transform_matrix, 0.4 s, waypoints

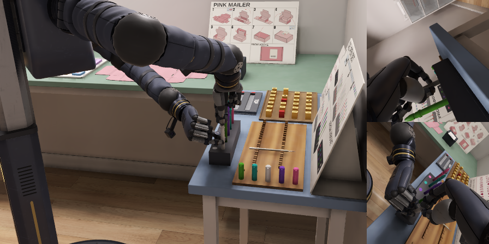R 385 -332 130, 0 -1 -100, 51 86 -1, 0, tips 14 39 124, 24 52 125, 5 56 125, -10 42 56, -22 42 51. L 383 -327 67, 67 -70 -26, 72 69 1, 0, tips 16 -37 124, 16 -57 125, 6 -45 63, -10 -42 56, -22 -41 51. Base. Camera -205 -1308 615, 40 83 -39, 89 -45 -5
right matrix: -0.859 0.512 -0.003 0.385 0.512 0.859 -0.005 -0.332 0.000 -0.006 -1.000 0.130; gripper: 0.000; thumb: 0.014 0.039 0.124; index: 0.024 0.052 0.125; middle: 0.005 0.056 0.125; ring: -0.010 0.042 0.056; little: -0.022 0.042 0.051
left matrix: -0.174 0.720 0.672 0.383 0.188 0.694 -0.695 -0.327 -0.967 0.005 -0.256 0.067; gripper: 0.000; thumb: 0.016 -0.037 0.124; index: 0.016 -0.057 0.125; middle: 0.006 -0.045 0.063; ring: -0.010 -0.042 0.056; little: -0.022 -0.041 0.051
base: 0.000 0.000 0.000

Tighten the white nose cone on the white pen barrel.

right matrix: -0.495 0.869 -0.008 0.384 0.869 0.495 -0.004 -0.331 0.001 -0.009 -1.000 0.130; thumb: 0.017 0.050 0.120; index: 0.023 0.047 0.124; middle: 0.006 0.050 0.122; ring: -0.011 0.042 0.056; little: -0.021 0.041 0.051
left matrix: -0.174 0.720 0.672 0.383 0.187 0.694 -0.695 -0.327 -0.967 0.004 -0.256 0.067; thumb: 0.020 -0.058 0.116; index: 0.019 -0.037 0.116; ring: -0.010 -0.043 0.056; little: -0.021 -0.041 0.051
